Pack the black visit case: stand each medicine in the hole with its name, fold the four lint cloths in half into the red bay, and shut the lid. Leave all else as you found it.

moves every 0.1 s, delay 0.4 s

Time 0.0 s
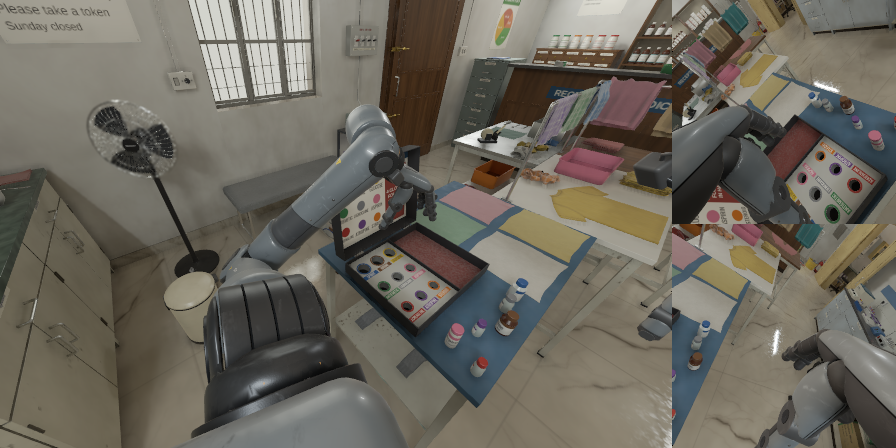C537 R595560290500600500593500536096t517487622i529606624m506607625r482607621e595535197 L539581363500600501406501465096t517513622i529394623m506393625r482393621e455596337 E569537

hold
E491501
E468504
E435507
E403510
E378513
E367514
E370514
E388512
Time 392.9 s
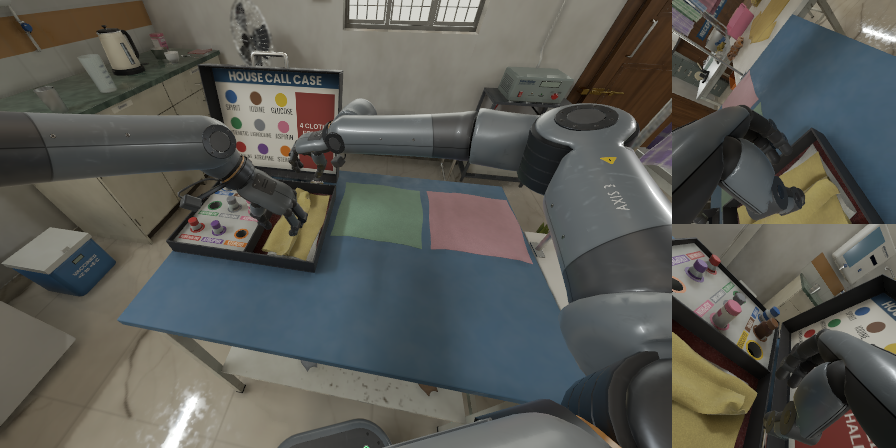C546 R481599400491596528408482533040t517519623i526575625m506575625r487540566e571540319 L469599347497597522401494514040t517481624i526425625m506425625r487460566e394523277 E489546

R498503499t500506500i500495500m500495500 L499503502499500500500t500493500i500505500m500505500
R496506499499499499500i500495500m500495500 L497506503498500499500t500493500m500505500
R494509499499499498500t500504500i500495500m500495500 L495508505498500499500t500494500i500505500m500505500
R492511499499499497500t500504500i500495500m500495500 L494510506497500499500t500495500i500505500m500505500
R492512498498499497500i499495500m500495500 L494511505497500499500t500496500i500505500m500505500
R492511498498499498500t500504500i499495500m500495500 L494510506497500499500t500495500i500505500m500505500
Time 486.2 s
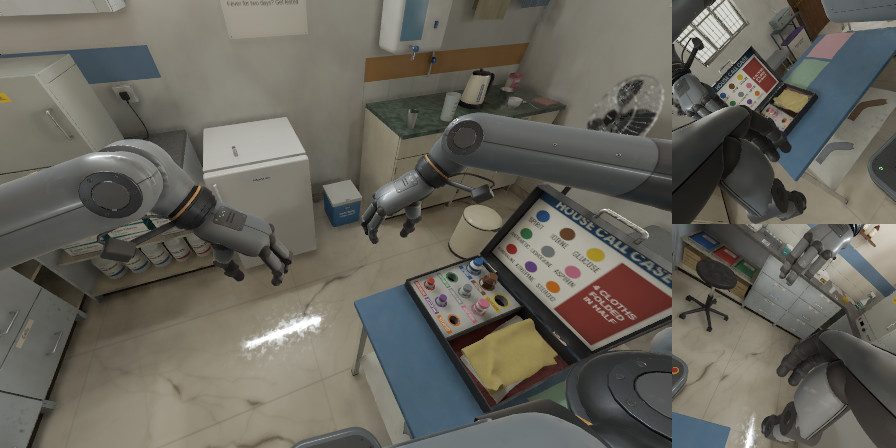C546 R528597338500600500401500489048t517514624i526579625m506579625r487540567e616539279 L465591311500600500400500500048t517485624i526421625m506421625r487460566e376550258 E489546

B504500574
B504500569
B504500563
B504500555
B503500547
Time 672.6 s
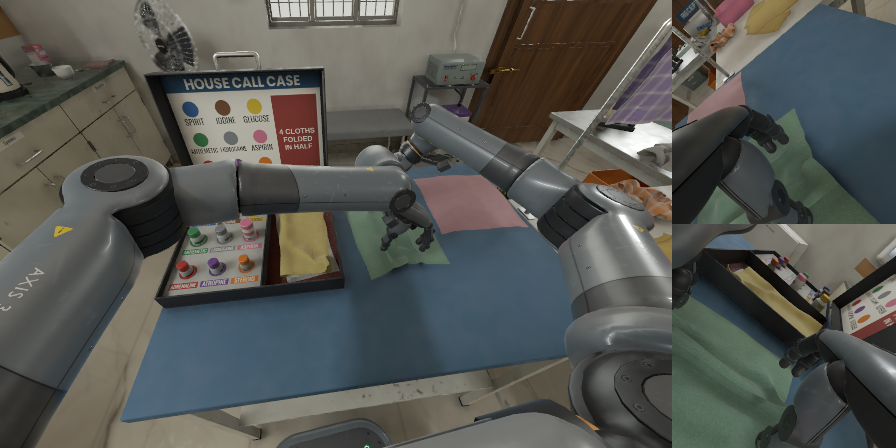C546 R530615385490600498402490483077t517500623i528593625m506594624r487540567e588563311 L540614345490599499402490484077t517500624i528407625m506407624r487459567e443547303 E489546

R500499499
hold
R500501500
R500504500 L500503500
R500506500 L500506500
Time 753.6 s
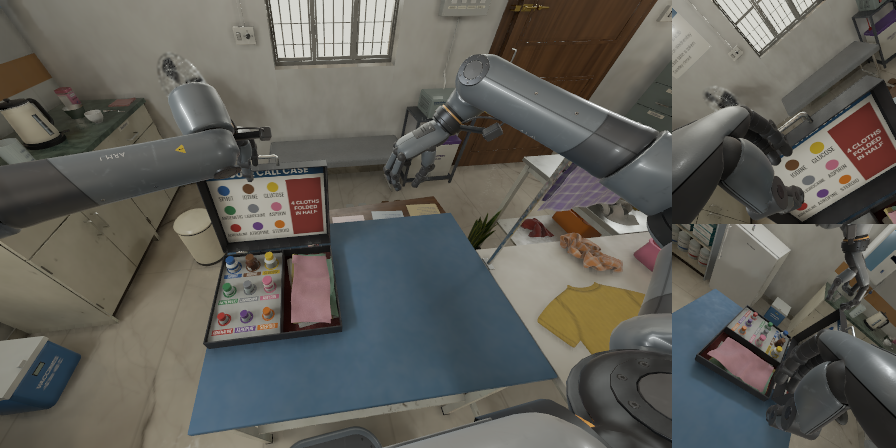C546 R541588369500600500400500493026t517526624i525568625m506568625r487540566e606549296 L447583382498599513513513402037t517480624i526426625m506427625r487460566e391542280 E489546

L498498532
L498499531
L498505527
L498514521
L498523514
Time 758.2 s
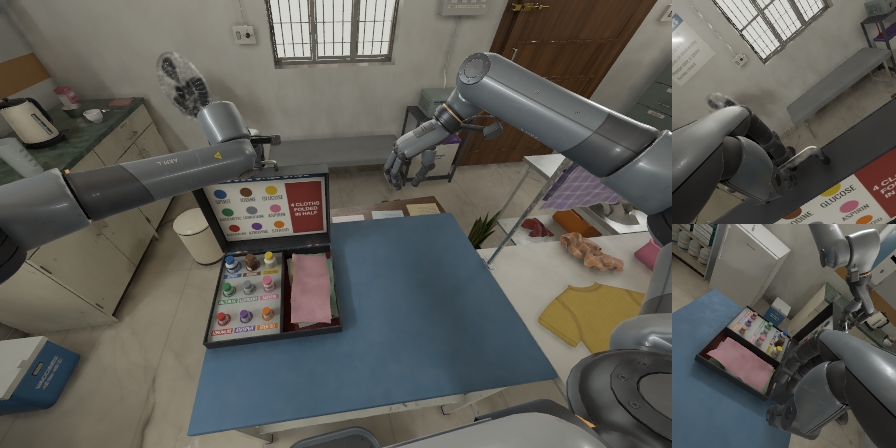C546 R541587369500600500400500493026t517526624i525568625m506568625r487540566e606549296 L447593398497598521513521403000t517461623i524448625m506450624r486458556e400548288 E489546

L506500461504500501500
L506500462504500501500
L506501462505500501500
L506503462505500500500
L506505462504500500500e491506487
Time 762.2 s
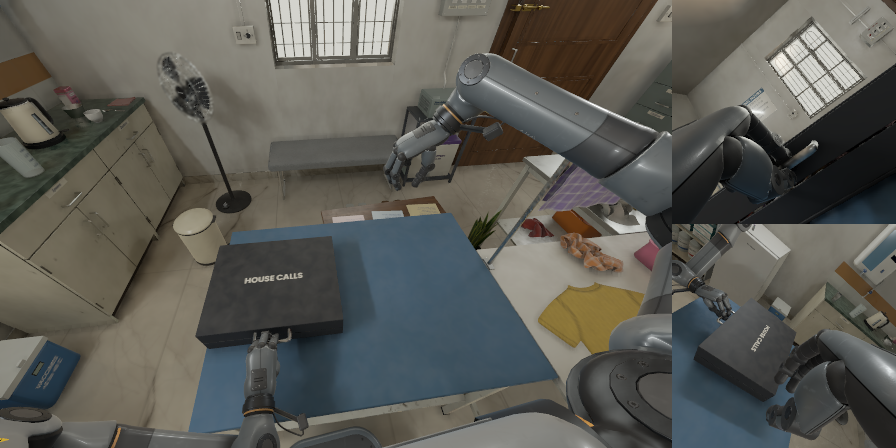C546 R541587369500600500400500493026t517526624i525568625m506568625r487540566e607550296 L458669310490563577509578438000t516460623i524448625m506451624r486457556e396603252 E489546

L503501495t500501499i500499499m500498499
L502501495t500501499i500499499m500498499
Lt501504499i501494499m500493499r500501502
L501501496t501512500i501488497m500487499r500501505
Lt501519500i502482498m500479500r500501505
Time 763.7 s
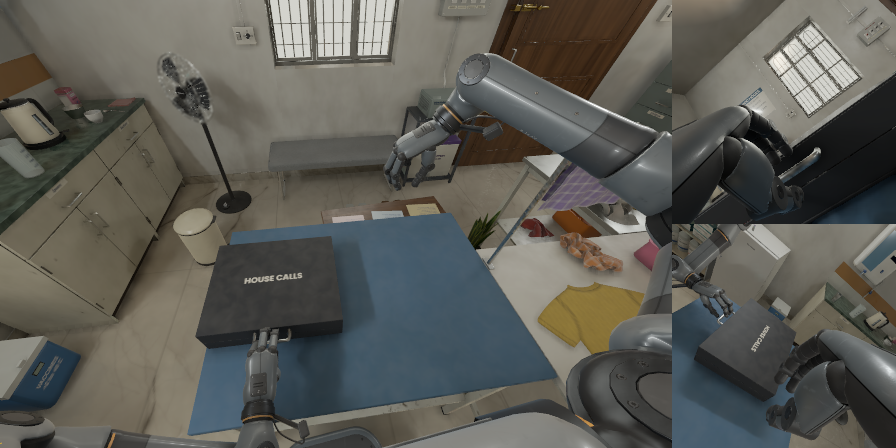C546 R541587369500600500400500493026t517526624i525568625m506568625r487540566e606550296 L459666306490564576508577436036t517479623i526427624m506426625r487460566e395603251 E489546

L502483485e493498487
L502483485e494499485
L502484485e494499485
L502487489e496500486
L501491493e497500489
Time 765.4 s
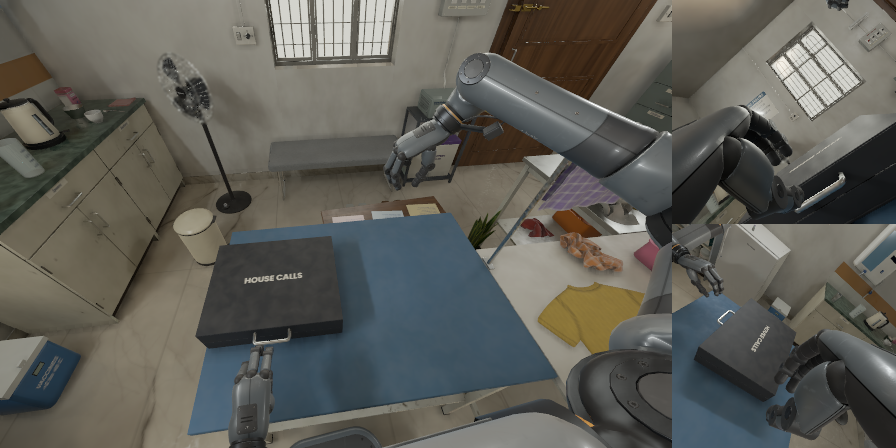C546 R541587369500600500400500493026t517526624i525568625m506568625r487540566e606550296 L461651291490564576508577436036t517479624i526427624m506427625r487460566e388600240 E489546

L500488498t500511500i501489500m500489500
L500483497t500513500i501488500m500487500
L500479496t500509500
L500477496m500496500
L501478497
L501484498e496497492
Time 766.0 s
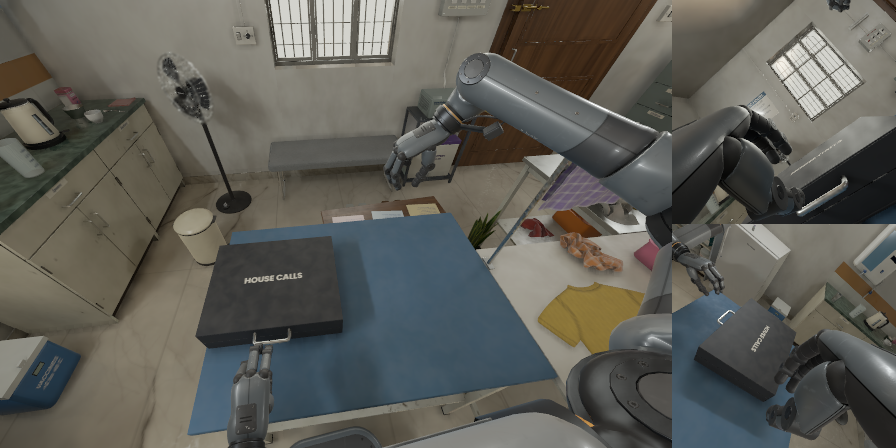C546 R541587369500600500400500493026t517526624i525568625m506568625r487540566e606550296 L461649291490564576508577436045t517484624i526422624m506422625r487460566e387599240 E489546

L500489499e498499489
L500495499
hold
hold
L500500500
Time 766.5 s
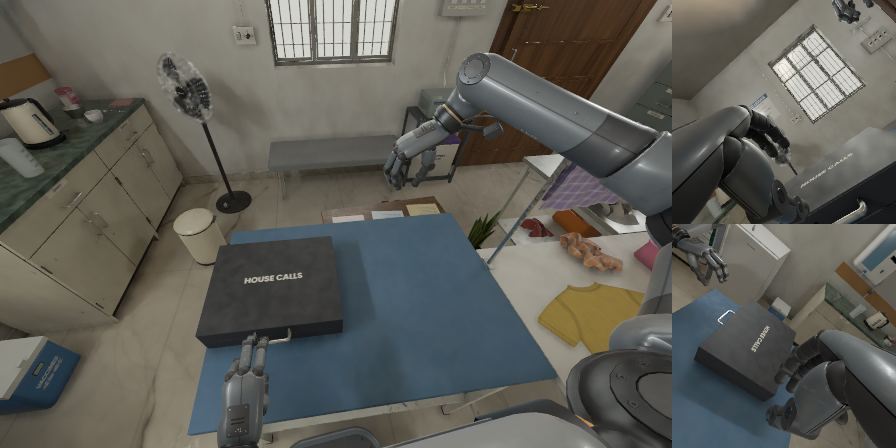C546 R541587369500600500400500493026t517526624i525568625m506568625r487540566e606550296 L461638289490564576508576436062t517493624i527414624m506414625r487460566e384596238 E489546

hold
hold
hold
hold
hold
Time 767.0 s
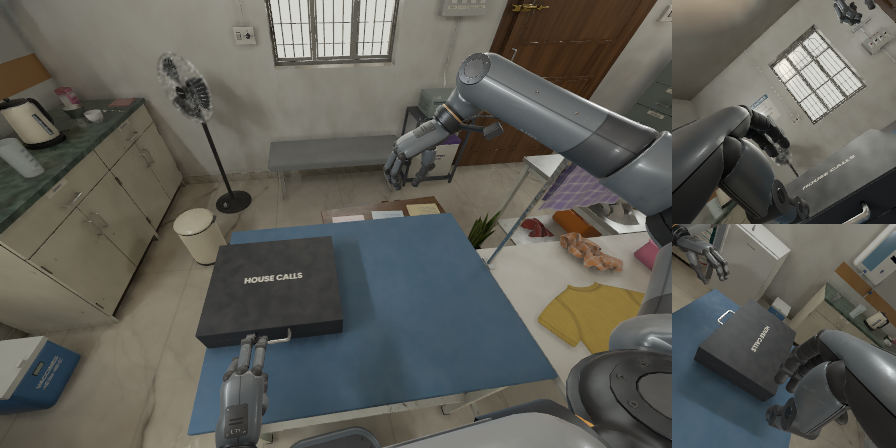C546 R541587369500600500400500493026t517526624i525568625m506568625r487540566e606550296 L461636289490564576508577436062t517493624i527414624m506414625r487460566e384596236 E489546

hold
hold
hold
hold
hold
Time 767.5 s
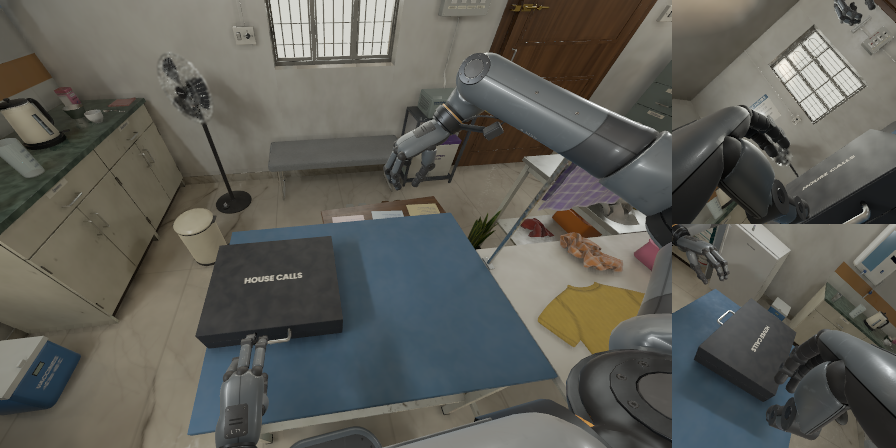C546 R541587369500600500400500493026t517526624i525568625m506568625r487540566e606550296 L461636289490564576508577436062t517493624i527414624m506414625r487460566e384596236 E489546

done
